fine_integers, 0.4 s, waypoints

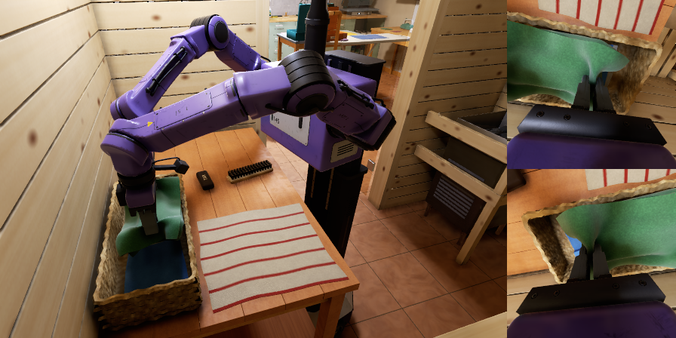R 565 -26 954, -1 2 -100, 26 97 2, 12. L 606 137 956, -1 -1 -100, 26 97 -1, 12. Base. Camera 658 672 1418, -43 -72 -54, -86 51 0
56481,-2556,95429,-4042,-31035,-296,1247,60631,13652,95565,-4078,-31052,187,1248,0,0,0

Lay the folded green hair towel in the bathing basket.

57803,-3191,87053,-3905,-31115,-5,653,62252,13525,87104,-3942,-31214,41,613,-18,0,2
